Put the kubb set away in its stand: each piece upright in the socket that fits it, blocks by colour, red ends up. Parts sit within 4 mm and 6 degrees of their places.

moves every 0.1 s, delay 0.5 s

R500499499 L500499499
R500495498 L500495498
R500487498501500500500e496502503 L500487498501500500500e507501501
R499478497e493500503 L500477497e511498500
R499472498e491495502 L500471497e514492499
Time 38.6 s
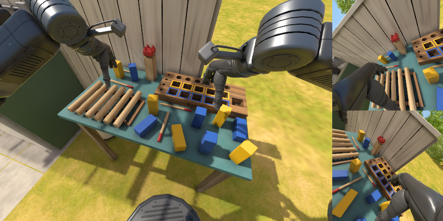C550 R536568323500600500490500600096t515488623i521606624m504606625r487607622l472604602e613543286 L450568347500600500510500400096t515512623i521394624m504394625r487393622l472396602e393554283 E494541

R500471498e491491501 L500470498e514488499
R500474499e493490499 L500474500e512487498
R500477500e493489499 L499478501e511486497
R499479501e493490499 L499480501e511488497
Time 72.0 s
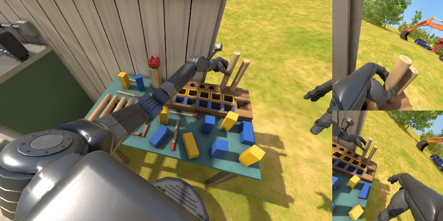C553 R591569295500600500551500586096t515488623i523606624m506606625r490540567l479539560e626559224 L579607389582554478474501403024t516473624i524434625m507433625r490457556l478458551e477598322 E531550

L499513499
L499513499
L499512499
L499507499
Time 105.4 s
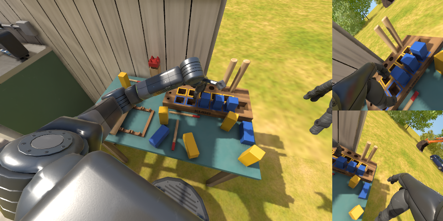C553 R591569295500600500551500586096t515488623i523606624m506606625r490540567l479539560e626559224 L533615356499600501440500420058t515490624i524416626m507417626r490460563l478460557e442594329 E531550

L473498490499519500500
L473499490499519500500l500501501
L473499489500519500500
L472499489500519500500
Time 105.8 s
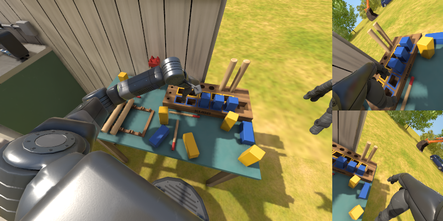C553 R591569295500600500551500586096t515488623i523606624m506606625r490540567l479539560e626559224 L521615352499600501421500439058t515490624i524416626m507417626r490459565l478460558e426591327 E531550

L472498489499519500500
L473498490499518500500
L474499490500518500500
L476500491500517500500
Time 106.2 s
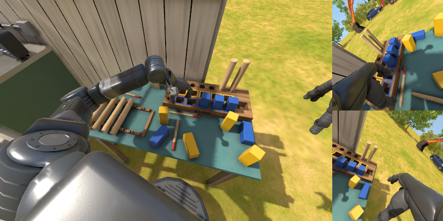C553 R591569295500600500551500586096t515488623i523606624m506606625r490540567l479539560e626559224 L510615348499600501407500463058t515490624i524416626m507417626r490459566l479461559e412585323 E531550

L481505492499513500500
L487509495499509500500
L494507497500505500500
hold
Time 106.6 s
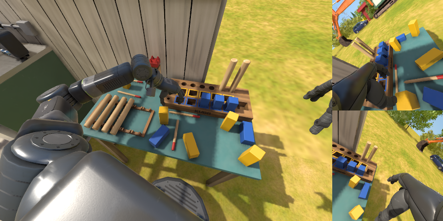C553 R591569295500600500551500586096t515488623i523606624m506606625r490540567l479539560e626559224 L499614344500600500401500488058t515490624i524416626m507417626r490459566l479461560e402579319 E531550

hold
L500509499
L500518499
L500522499
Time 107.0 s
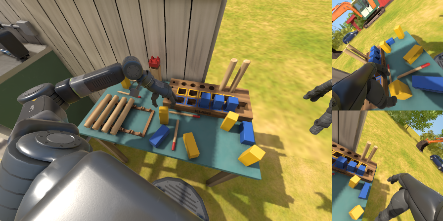C553 R591569295500600500551500586096t515488623i523606624m506606625r490540567l479539560e626559224 L492617342500600500400500506058t515490624i524416626m507417626r490459566l479461560e397576316 E531550

L501519500
L500515499
L500511499
L500506499
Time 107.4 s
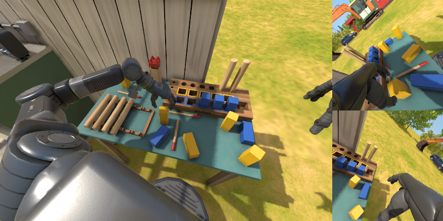C553 R591569295500600500551500586096t515488623i523606624m506606625r490540567l479539560e626559224 L492620341500600500400500506058t515490624i524416626m507417626r490459566l479461560e397577315 E531550

hold
hold
hold
Lt500495500i500505500m500506500
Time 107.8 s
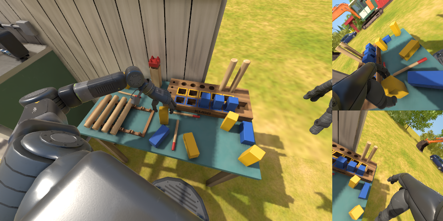C553 R591569295500600500551500586096t515488623i523606624m506606625r490540567l479539560e626559224 L492627341500600500400500506058t515490624i524416626m507417626r490459566l479461560e397579315 E531550

hold
Lt500495500i500505500m500506499
Lt500496500i500505500m500506499
Lt500496500i500505500m500506500
Lt500496500i500506500
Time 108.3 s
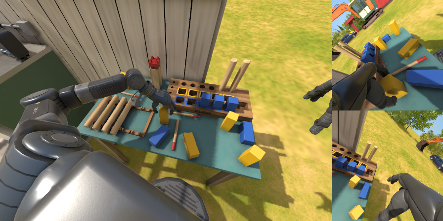C553 R591569295500600500551500586096t515488623i523606624m506606625r490540567l479539560e626559224 L492629341500600500400500506057t515489624i524417626m507418626r490459566l479461560e397579315 E531550

Lt500501500i500506500m500499500
Lt499500500i500501500m500501500
Lt500491499i499503499m500505499r500500499l500500499
Lt501481497i499507498m499509497r500500497l501500497
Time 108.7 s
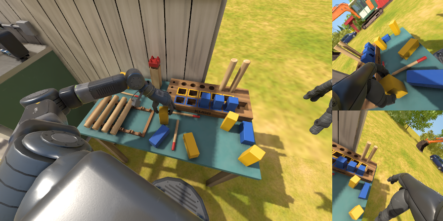C553 R591569295500600500551500586096t515488623i523606624m506606625r490540567l479539560e626559224 L492629341500600500400500506044t515484624i524424626m507425625r490459566l479461560e397579315 E531550

Lt502476495i499510497m499511496
Lt502478495i499510498r500500497l501499497
L501492500t502477495i499511498m500511497r500500497l501500497
L503480501r500500497l500500498
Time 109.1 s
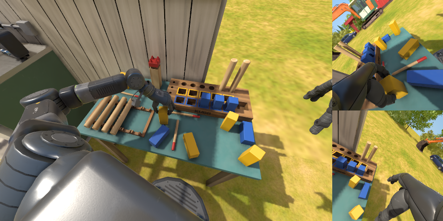C553 R591569295500600500551500586096t515488623i523606624m506606625r490540567l479539560e626559224 L492629341500600500400500506042t515484624i524427626m507426626r490459566l479461560e397579315 E531550

L510469505500501500500t501478495r500500497l500500498e509496511
L518465510
L525462515500502501500r500500497l500499498
L530459517500503500500
